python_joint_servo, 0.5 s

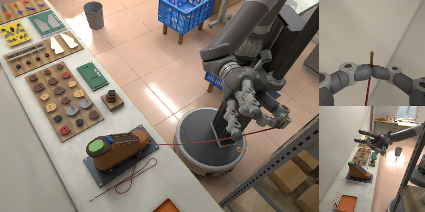R joints -73 10 -34 104 -38 -79 148, 385 589 716, -9 98 19, 92 1 40, 0, tips 0 -12 157, 30 101 174, 0 8 159, -30 101 173. Torso joints 866. Base. Camera 701 771 1128, -16 -55 -82, -98 21 5
arm.servo_j([-1.272, 0.174, -0.595, 1.821, -0.656, -1.371, 2.579])
arm.gripper.move(0.000)
arm.move_thumb(0.000, -0.012, 0.157)
arm.move_index(0.030, 0.101, 0.174)
arm.move_middle(0.000, 0.008, 0.159)
arm.move_ring(-0.030, 0.101, 0.173)
torso.move(0.866)
base.move(0.000, 0.000, 0.000)

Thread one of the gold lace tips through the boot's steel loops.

arm.servo_j([-1.252, 0.233, -0.670, 1.859, -0.780, -1.439, 2.232])
arm.move_thumb(0.000, -0.010, 0.156)
arm.move_index(0.030, 0.102, 0.173)
arm.move_middle(0.000, 0.005, 0.157)
arm.move_ring(-0.030, 0.102, 0.172)
